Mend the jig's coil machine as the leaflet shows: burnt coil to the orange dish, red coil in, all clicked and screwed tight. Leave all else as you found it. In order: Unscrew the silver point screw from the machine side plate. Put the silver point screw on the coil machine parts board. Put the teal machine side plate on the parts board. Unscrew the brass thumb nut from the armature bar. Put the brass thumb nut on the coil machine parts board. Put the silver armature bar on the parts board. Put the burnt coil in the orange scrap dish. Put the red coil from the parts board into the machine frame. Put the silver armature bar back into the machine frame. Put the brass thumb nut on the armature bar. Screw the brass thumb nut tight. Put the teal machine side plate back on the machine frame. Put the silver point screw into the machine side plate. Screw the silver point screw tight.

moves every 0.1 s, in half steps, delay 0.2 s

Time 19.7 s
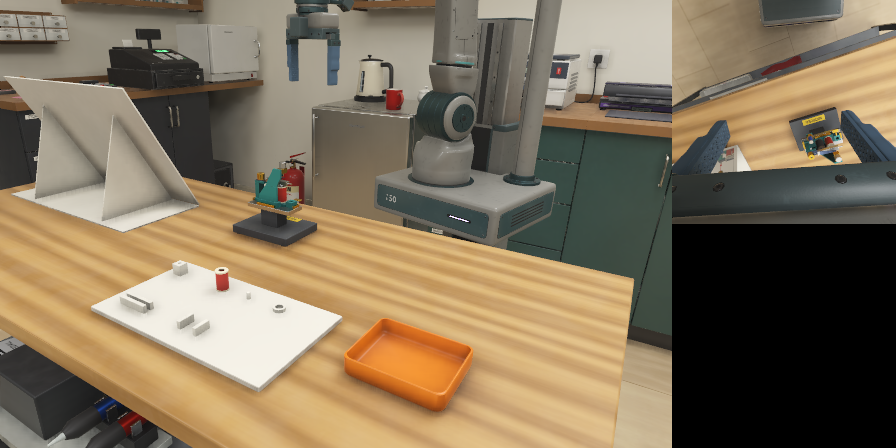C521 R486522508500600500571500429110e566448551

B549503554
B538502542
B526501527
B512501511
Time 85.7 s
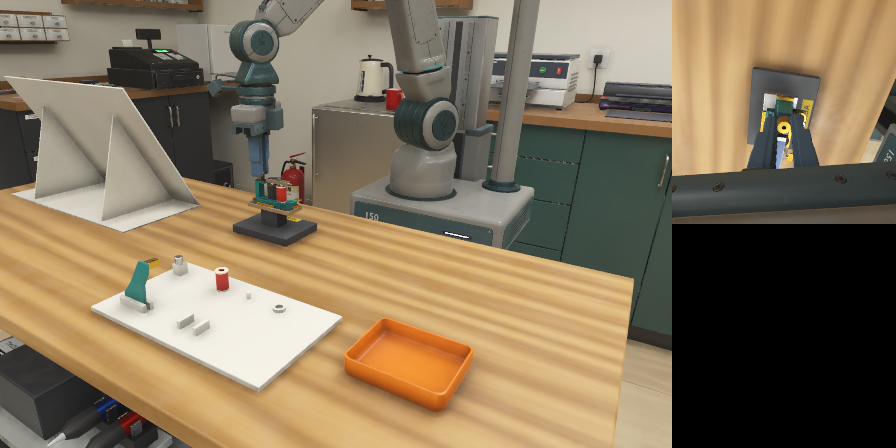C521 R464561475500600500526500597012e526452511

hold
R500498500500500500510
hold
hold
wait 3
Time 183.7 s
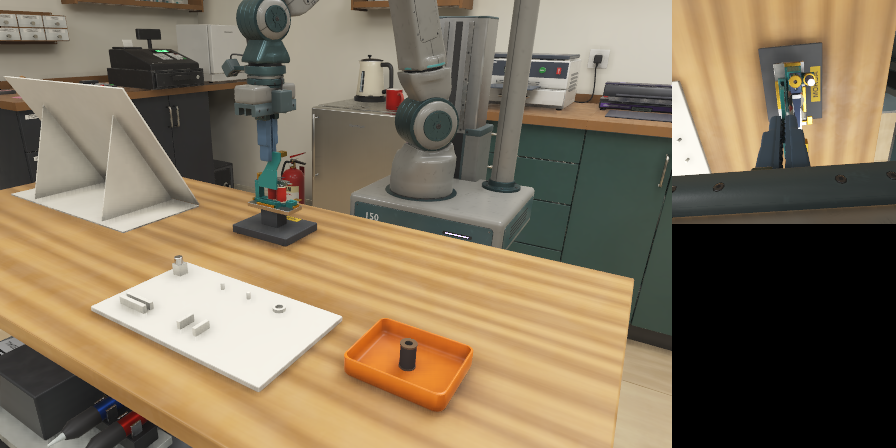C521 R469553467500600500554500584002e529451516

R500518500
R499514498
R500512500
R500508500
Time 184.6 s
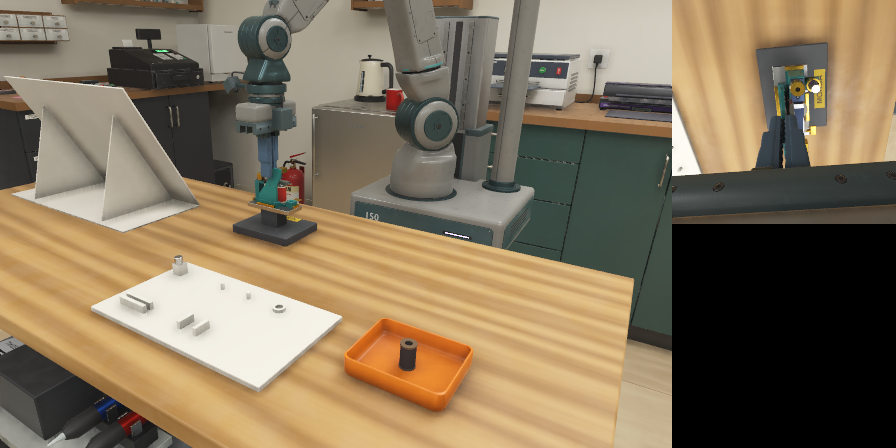C521 R469560467499600499554501584002e526452514

R500520500
R499514498
R499508498
R500500500
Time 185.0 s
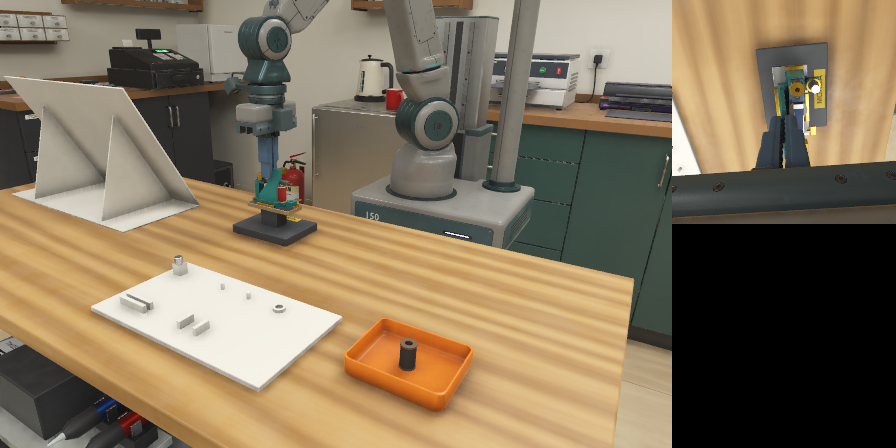C521 R469560467500600499554501584002e525452514

R500494500
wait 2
R499496498
R499498498500500500513
R500500500
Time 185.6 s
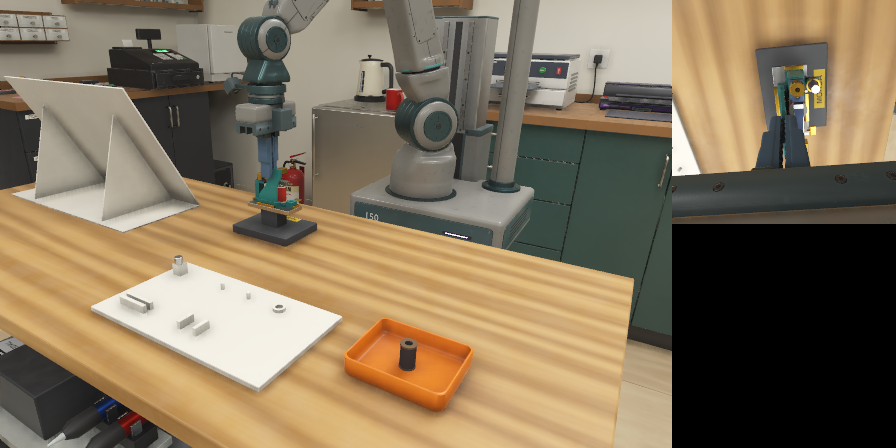C521 R469560467500600499554501584002e526452514

hold
hold
R500498500
R500486500
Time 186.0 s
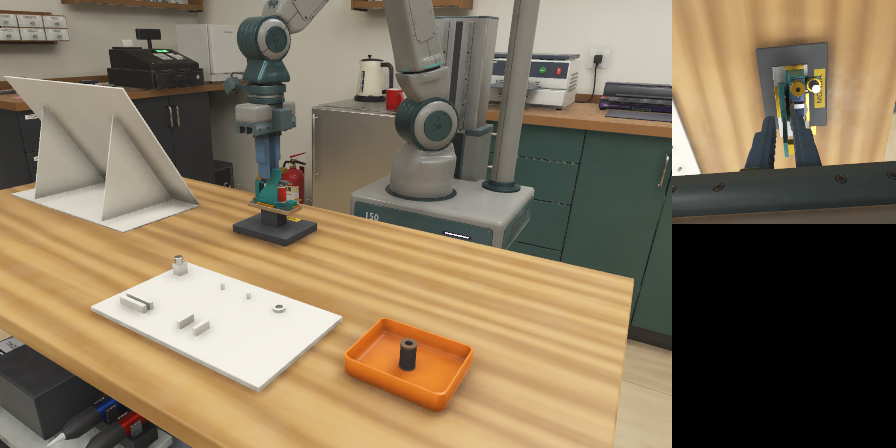C521 R469560467500600499554501584015e525452514

R499472498500500500509
R495460494
R489458485500496500500
R474474461500492500500
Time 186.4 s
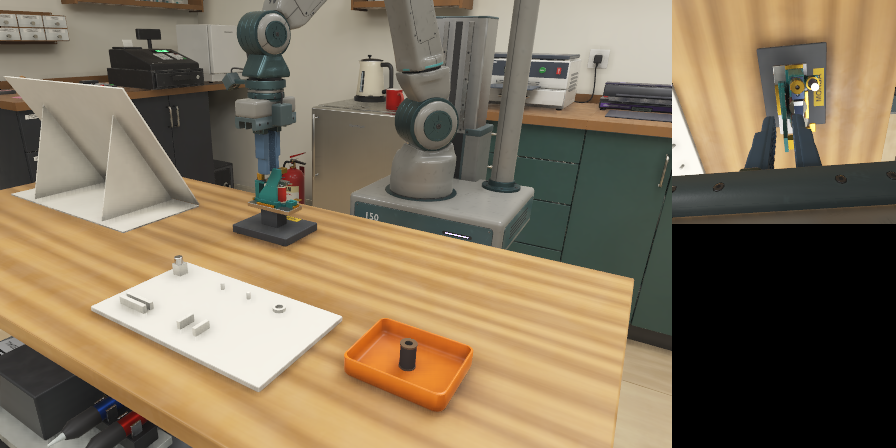C521 R469557467500600499554501584015e527451515

R459496437500490500500
R445520422500488500500
R442532414500486500500
R442540414500484500500
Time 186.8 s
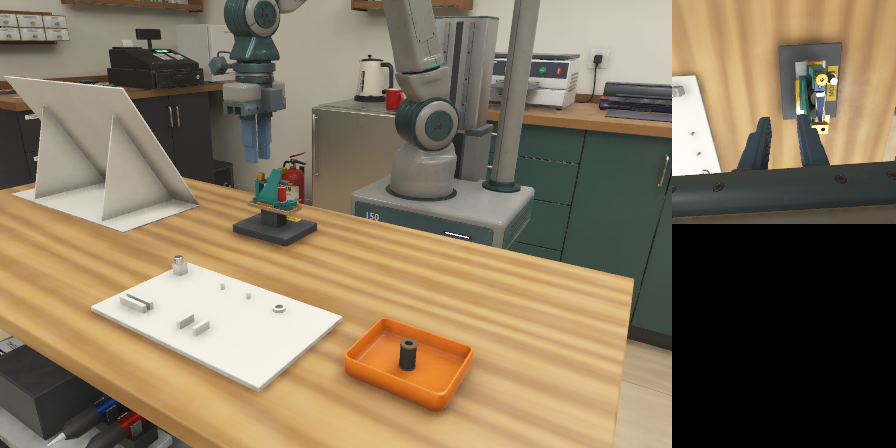C521 R464551459500600499550501587024e522453512

R442544414500484500500
R443550418498486501500
R447554421499488503500
R449556426499488503500
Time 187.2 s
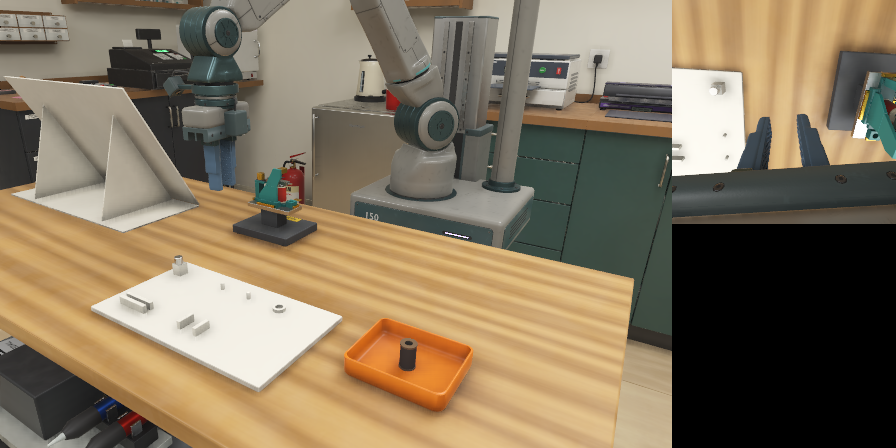C521 R450560438501600500538500592024e501466498

R455556435498488501500
R470546457498492501500
R483532477
R494516492
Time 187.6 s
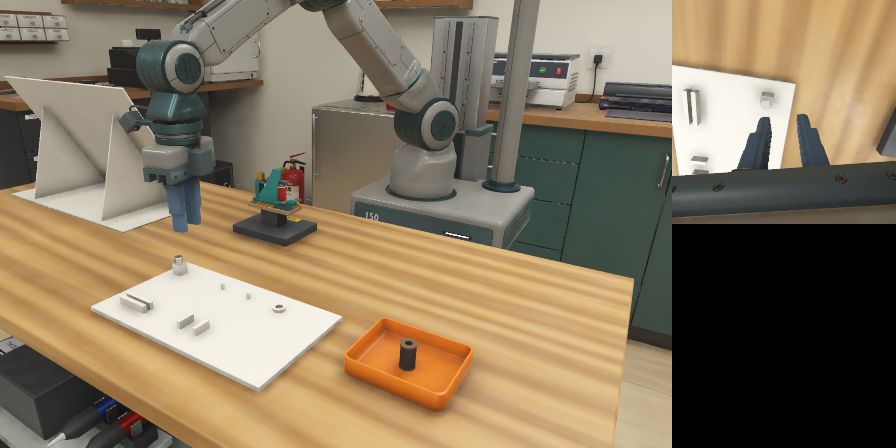C521 R442571425500600500531500595024e492477489

R497506497
hold
R500500500500498500500
hold
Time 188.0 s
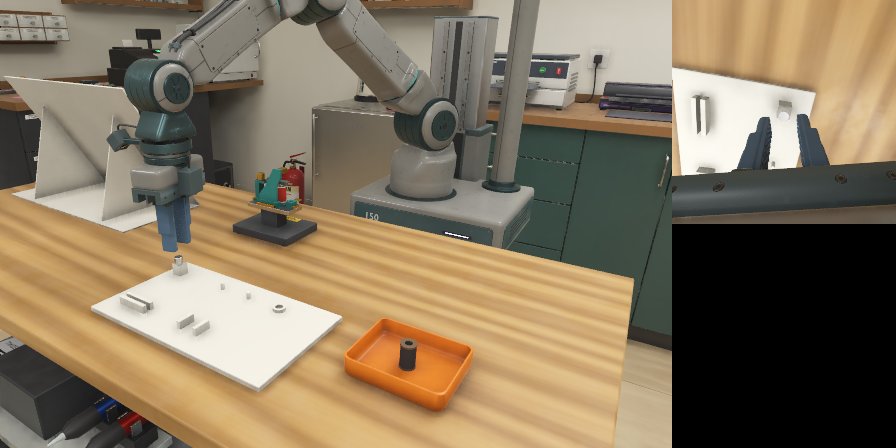C521 R439575422500600499530501595024e489481486

hold
R500514500
R500526500
R500530500
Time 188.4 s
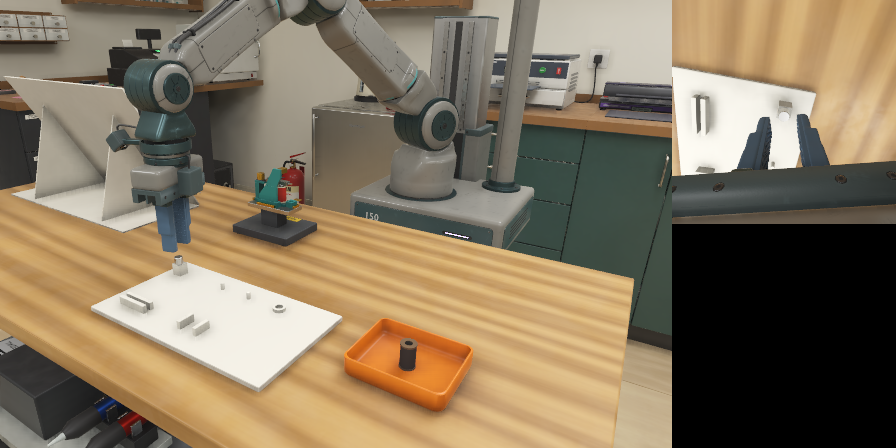C521 R439576421500600499529501596024e489481486

R500524500
R500514500
hold
hold
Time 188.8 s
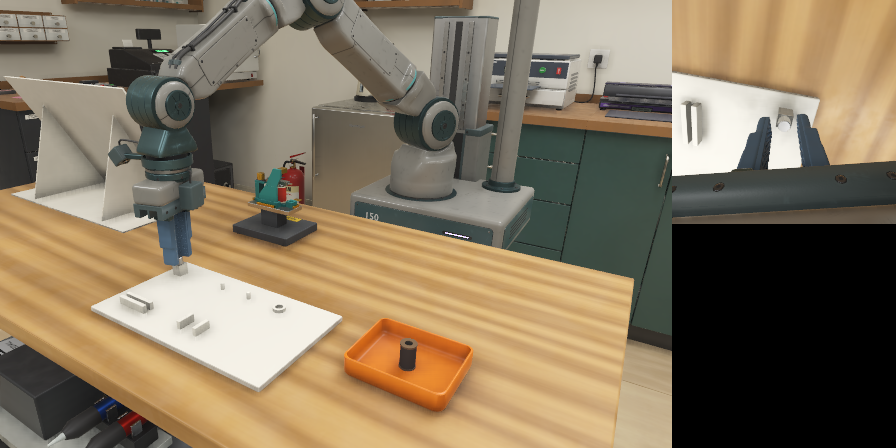C521 R439581421500600499529501596024e487484485

R503500501500500500475
hold
R500500500
hold
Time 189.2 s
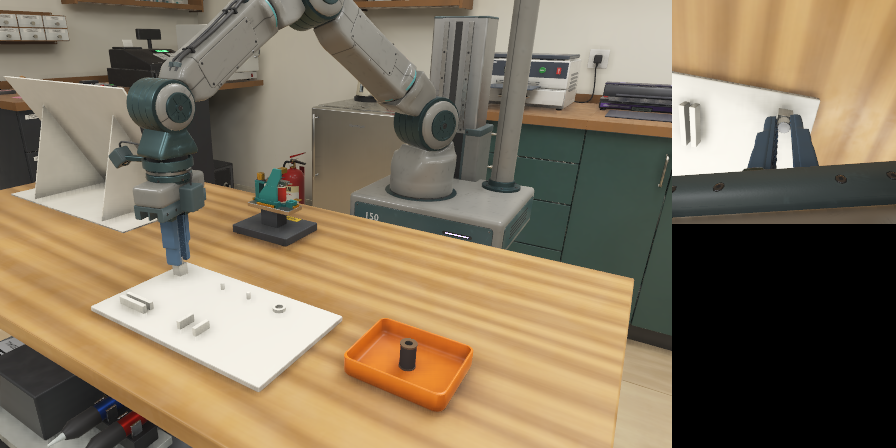C521 R440581422500600499529501596011e487484485

R500494500
R500482500
R501466502
R502452505
